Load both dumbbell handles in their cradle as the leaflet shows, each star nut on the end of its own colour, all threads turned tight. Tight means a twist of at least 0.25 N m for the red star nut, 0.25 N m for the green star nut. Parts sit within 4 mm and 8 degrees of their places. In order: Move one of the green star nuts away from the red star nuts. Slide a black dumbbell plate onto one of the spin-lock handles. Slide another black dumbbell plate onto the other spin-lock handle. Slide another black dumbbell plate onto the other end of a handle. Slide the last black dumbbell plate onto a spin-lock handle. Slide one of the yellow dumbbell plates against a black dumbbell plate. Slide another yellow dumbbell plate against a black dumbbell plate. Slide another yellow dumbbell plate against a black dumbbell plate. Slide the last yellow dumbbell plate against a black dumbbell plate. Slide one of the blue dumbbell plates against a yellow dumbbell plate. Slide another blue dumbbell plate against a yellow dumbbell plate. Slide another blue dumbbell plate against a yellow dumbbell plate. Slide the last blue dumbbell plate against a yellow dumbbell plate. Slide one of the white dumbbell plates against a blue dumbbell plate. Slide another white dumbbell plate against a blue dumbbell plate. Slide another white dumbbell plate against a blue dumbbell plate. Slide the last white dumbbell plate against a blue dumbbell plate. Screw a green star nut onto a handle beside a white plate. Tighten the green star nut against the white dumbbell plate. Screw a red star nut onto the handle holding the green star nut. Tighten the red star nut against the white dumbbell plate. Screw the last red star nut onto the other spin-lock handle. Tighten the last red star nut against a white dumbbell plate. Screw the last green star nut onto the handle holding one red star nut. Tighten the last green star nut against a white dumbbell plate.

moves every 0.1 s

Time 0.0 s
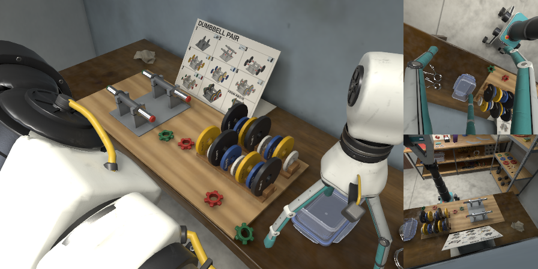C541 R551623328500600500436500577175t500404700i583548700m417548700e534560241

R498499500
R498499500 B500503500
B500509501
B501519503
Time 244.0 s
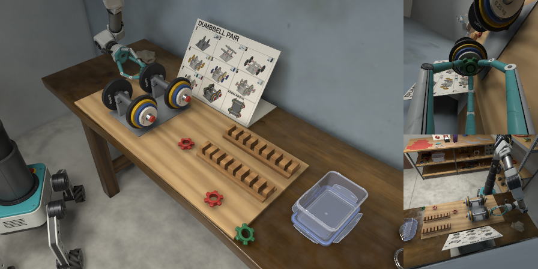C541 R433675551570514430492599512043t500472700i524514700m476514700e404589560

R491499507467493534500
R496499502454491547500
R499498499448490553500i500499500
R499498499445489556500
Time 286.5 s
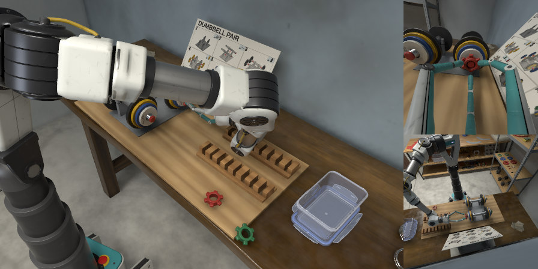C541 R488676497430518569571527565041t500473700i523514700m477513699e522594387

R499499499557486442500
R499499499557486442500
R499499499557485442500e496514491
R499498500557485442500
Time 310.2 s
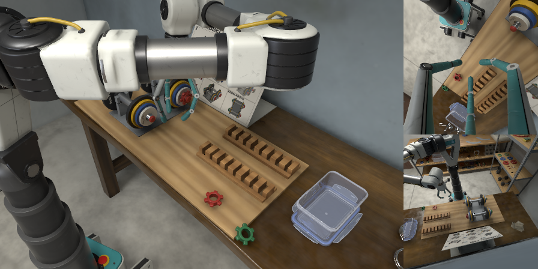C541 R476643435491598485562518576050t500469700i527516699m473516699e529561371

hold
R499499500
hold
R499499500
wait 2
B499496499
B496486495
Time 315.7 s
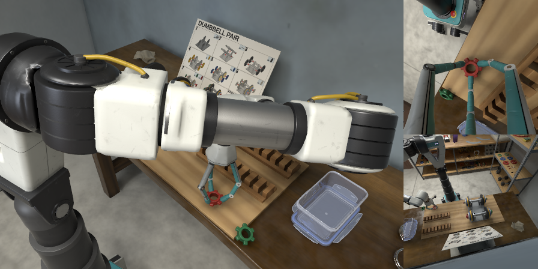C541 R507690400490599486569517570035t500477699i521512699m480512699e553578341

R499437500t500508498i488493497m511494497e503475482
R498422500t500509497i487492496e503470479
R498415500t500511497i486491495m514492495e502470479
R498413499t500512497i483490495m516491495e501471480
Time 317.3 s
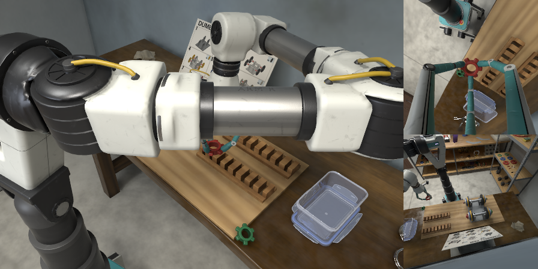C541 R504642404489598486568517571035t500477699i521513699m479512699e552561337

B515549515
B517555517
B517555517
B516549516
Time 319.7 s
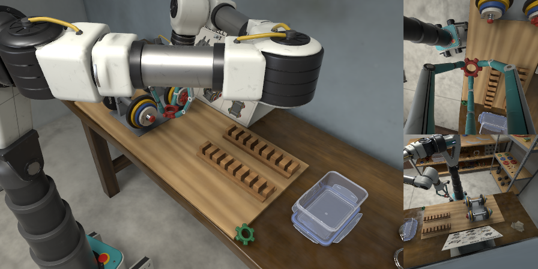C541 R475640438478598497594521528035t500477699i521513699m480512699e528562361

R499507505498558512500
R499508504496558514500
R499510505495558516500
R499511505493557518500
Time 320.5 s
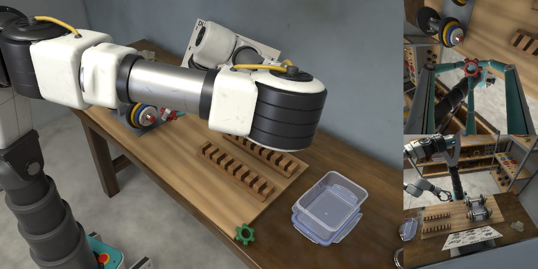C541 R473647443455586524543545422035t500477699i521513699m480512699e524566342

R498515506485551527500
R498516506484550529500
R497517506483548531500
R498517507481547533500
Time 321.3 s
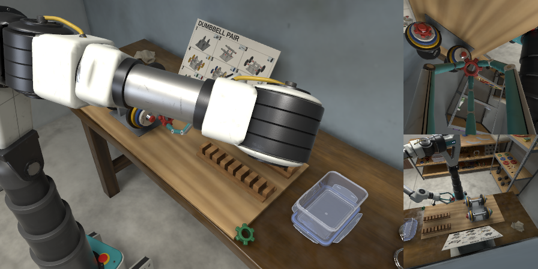C541 R470657450438562547436494424035t500477699i522512699m480512699e522569336

R496520508476538540500
R496520508476535541500i481491493e504510512
R495521509475533542500e504511514
R495521509474531544500e505513519
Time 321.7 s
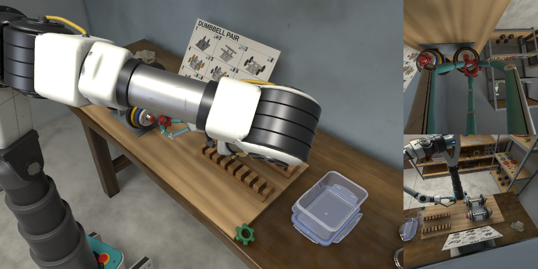C541 R469662453433547557427445459035t500476699i521512699m480512699e523572340

R494522510473529545500
R493522511473526547500
R492522511473524547500
R491522512474521547500
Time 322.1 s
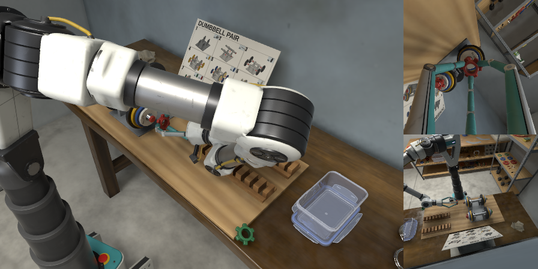C541 R466668457430530564459409499035t500476699i521512699m480512699e525578348

R490521513475518544500
R488520515481513535500
R487518515486508524500
R489513511492504513500
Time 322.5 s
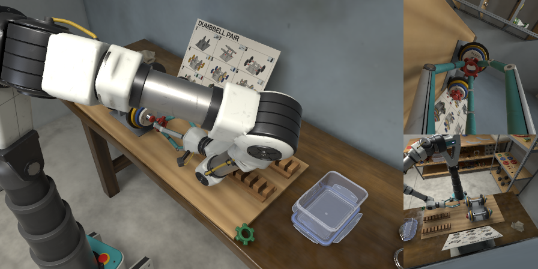C541 R463674462430518569497403522035t500476699i521512699m480511699e525587357

R493506506496502506500
hold
hold
R498499500
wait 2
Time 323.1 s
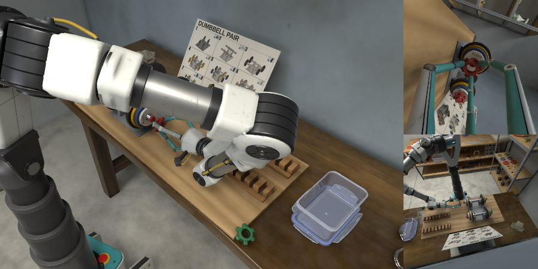C541 R462676463430518569500403525035t500476699i521512699m480511699e524589359

hold
hold
R498499499
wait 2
R493498505e500502507
R488498510t500513496i483491494e500503509
R485498512e500504511
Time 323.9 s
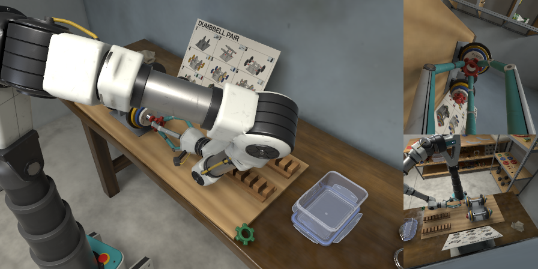C541 R461675464430517569500403524035t500476699i521512699m480511699e524589361

R487498511
R490498508
R492498507
R493498505
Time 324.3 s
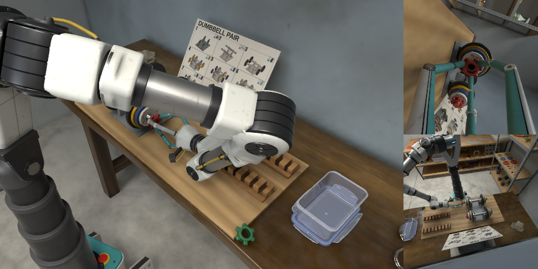C541 R457675467430518569500403525035t500477699i521512699m480512699e524590363

R494498504
hold
R496498501498501502500
R496499501485504515500
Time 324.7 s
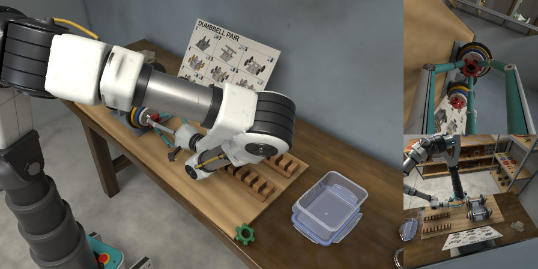C541 R457675468430517569500403525035t500476699i521512698m479511699e524591363

R496499501470508531500
R496499501458511543500
R496499501452512549500e500500503
R496498501450513551500t500512497i482493496m517490494e500501501
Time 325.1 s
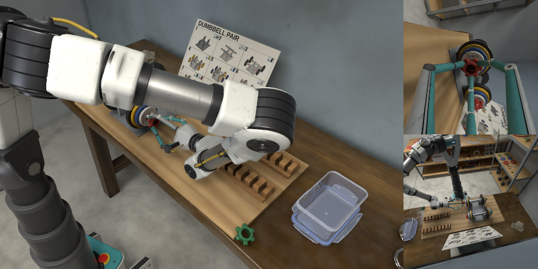C541 R457676468430517570537425555034t500477699i521511698m480513699e525590365

R496499500449513552500e499503498
R496499501449513552500e500501500
R496499501449513552500m518488493e500500501
R497499501449513552500e500500499
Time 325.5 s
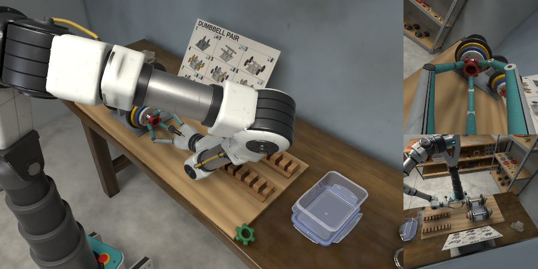C541 R456675468430517569569493572034t500478698i521512698m479514699e524590365

R497499501448514552500t500510498i482493496m517487494
R497499500448514552500
R497499500448513552500
R497499500448513552500m518487492
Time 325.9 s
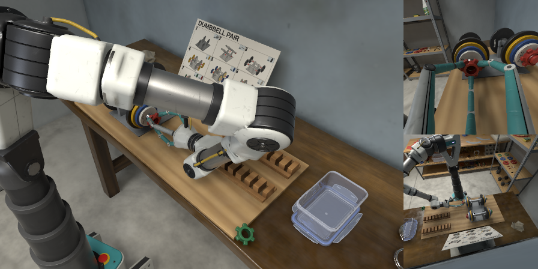C541 R456675468430517570561566545035t500478699i521512699m479513700e525589366

R497499500451512549500
R498500498463509536500i481493495
R500500496i480493494m516487493
hold
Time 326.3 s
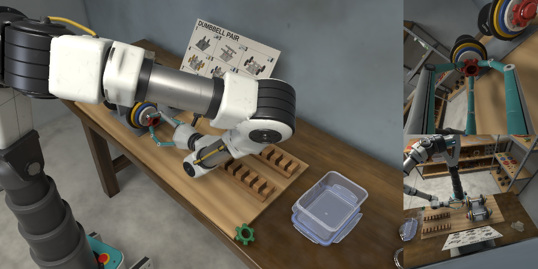C541 R456675468430517570527596504035t500478699i522512700m480514699e525587368

R500500496496501503500
Ri480494493m516486493
R500500496
hold
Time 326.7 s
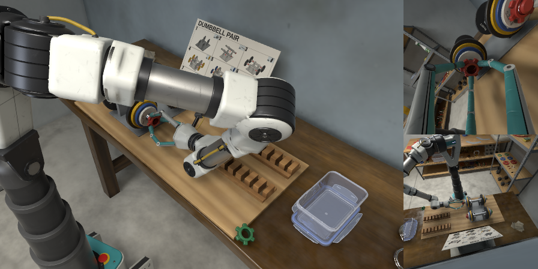C541 R456675468430517570525597501035t500478699i521513699m480513699e525587368

hold
R506500491t500505499i490497497m508493497
R511500486502500497500t500501500i500499500m501500500
R511500486516496482500t500499500i501500500m499501500
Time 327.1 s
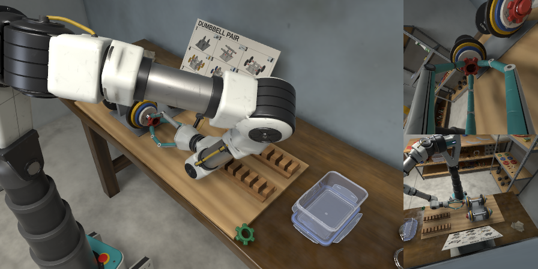C541 R458675466430517570526597503036t500476699i522513700m480513699e525587367

R508500490533492465500t500499500i501500500m499502500
R503500496547488452500m498501500
R500500499553486445500t500498500
R499499499556486443500t500498500m499499500
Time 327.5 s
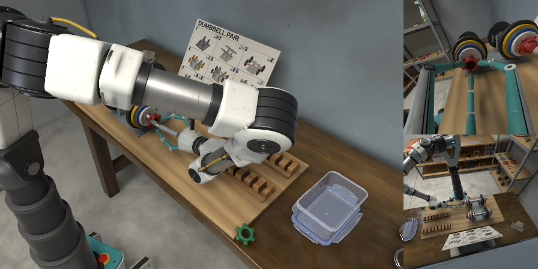C541 R460675465430517569563561548039t500475699i523513700m478514699e525588362

R498499499557486442500t500498500
R499499499557486442500m499500500
R499499500557486441500
R499499500557486441500
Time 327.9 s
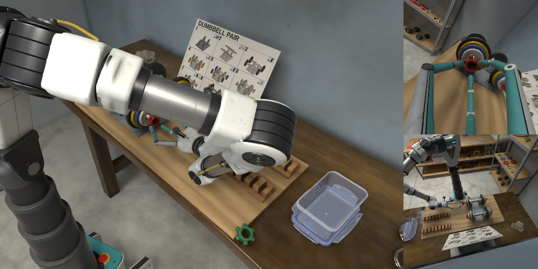C541 R460675465430517570566478572040t500473699i523513700m477514699e523592358

R499499500557486441500
R499499499557486442500
R499499499557486442500
R499499499557486442500e496507492
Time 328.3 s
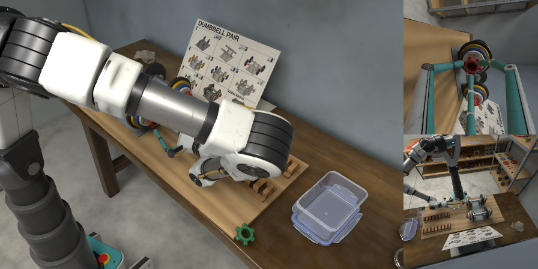C541 R460675464430517570520411541040t500473699i523513700m477514699e522595354

R499499500557486442500
R499499500557486441500
R498499500556486441500
R498499500556486441500
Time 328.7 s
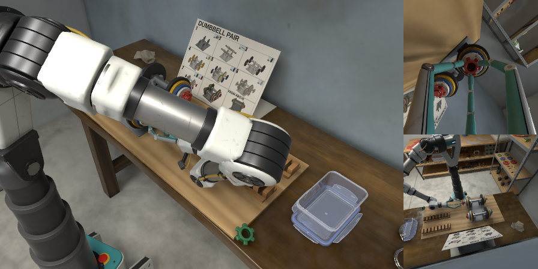C541 R460676465430517570458411480040t500473699i523513700m477514699e520597352

R499499499555486443500
R499498500547488452500
R498498501536491464500e497505497
R492498506522495478500
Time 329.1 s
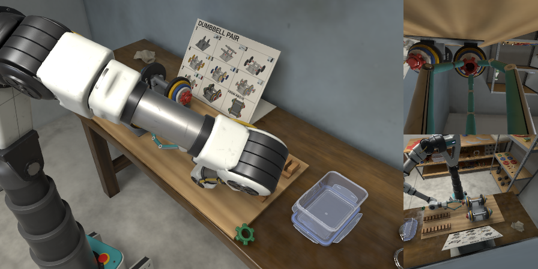C541 R459675465430517569431461440040t500473699i523513700m477514699e519600349

R487499512508498492500
R486499512487503513500
R491499508467508533500
R495499503453512547500
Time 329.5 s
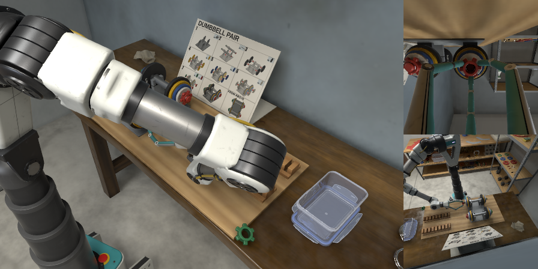C541 R456675468430517569436443449041t500473699i524513700m477514699e519601351

R496499501446513555500t500500501
R497499500444514557500
R497499500443514558500e507489513
R498499500443514558500
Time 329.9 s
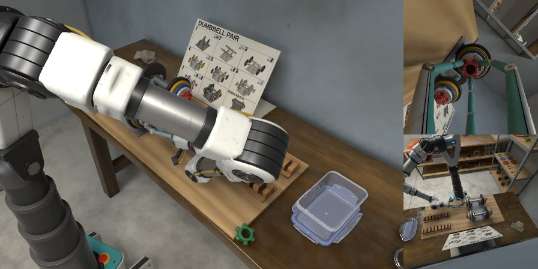C541 R456675468430517570482402506041t500473700i523513700m477514699e520599354

R498499500443514558500
R498499500443515558500
R498499500443515558500m500499501
R498499500443515558500t500501499e505490513
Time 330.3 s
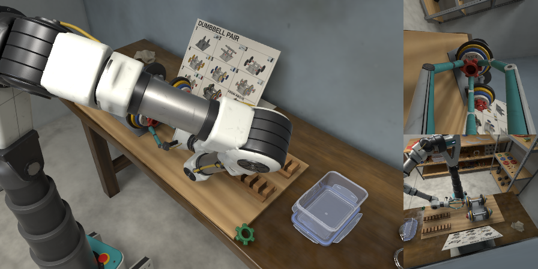C541 R456676468430517570543433560041t500473700i523513700m477515700e522595358

R498499500443514558500m500498500
R498499500443514558500
R498499500443514558500
R498499499443515558500m499497500
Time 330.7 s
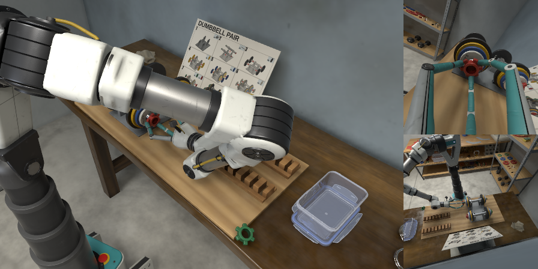C541 R455675469430517570572514568041t500474699i524513700m477515700e523592362

R498499499443515558500e504490513
R498499500443515558500
R499499500445514557500
R498499500451512550500i498501499m499497499
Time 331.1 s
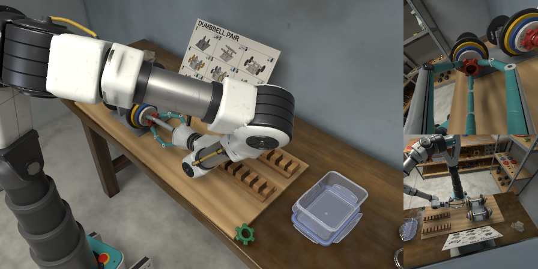C541 R455676469430517570547584526041t500474699i524513700m477514700e525589366

R498498500459510542500e504488519
R498498500469508531500e504485524
R499499500481505519500
hold
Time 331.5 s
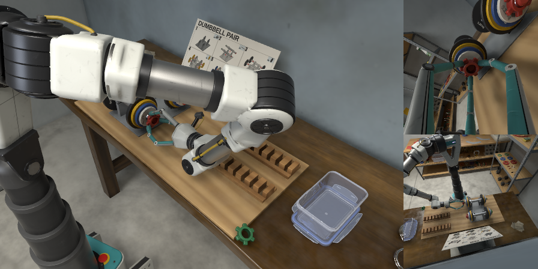C541 R455675469430517570517598493041t500474699i524514699m476513699e526586372

R499499499m500498500
hold
Rt500499500i498500500m500499500
hold
R502499496t500498501i499501501m499500501e501496502
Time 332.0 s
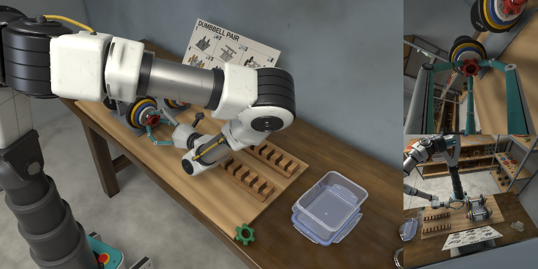C541 R455675469430517570516598491042t500473699i524513699m476513699e526585373

R508499489e502492502
R511499486507498492500t500501500i499500500m501500500e501496492
R509499489524494476500e498508473
R505498494540490459500e495517465
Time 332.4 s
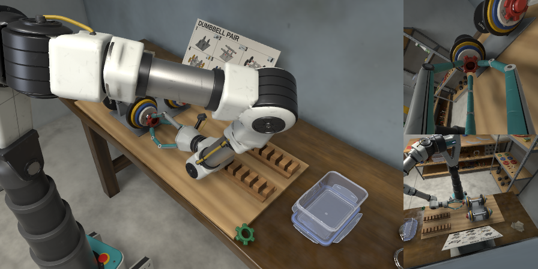C541 R458675466430517570528596505041t500473699i523514700m476513700e526584371

R501499497550487448500e494519467
R501499499555486444500
R500499500556486442500
R500499500557486442500
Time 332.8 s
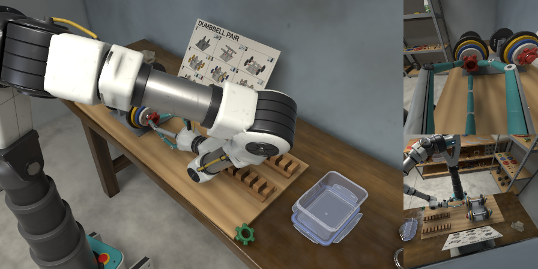C541 R459675465430517570568546557041t500473699i523514700m476513700e524589362

R499499499557486442500
R499499499557486442500
R499499500557486442500
R499499500557486442500
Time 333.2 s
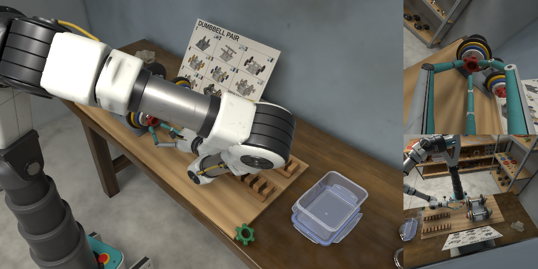C541 R459675465430517570560461570041t500473699i523514700m476513700e523593357

R499499500557486441500
R499499499557486441500
R499499499557486441500
R499499499557485442500e496507492
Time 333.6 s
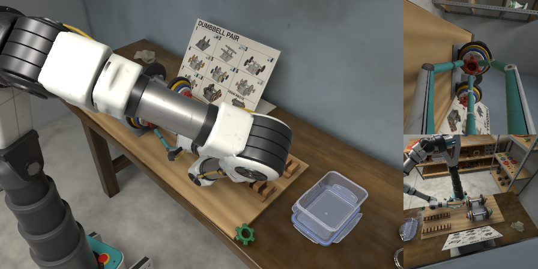C541 R459676465430517570507405530041t500473699i523514700m476513700e521596354

R499498500557485442500
R498498500557485442500
R498498500557486442500
R498499499554487444500
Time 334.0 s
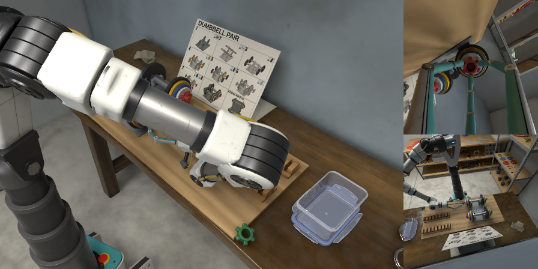C541 R459675465430517569449420468041t500473699i523514700m476513700e520598351

R499499500549488449500
R496499503539491460500e496507496
R490499510525494475500
R486499513505499495500
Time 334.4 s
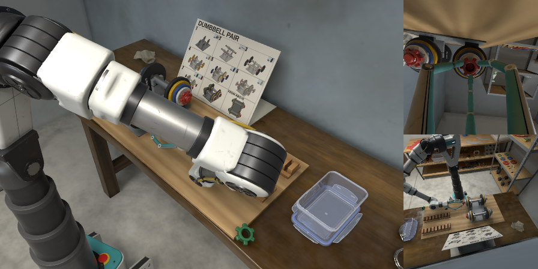C541 R457675467430517569430465438041t500473699i523514700m476513700e518601349

R488499511481505519500
R492499505462510539500m501501500
R496499502450513551500
R498499500445514556500
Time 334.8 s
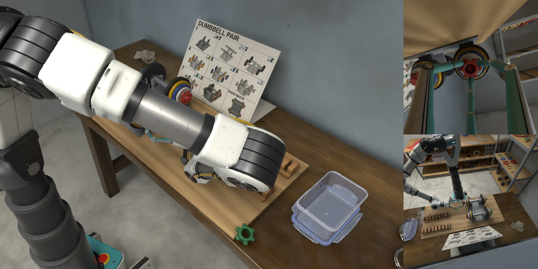C541 R455675469430517570447422466041t500473699i523513700m477514700e519601352

R498499500444514558500e507488513
R498499500443514558500
R498499499443514558500
R498499500443514558500
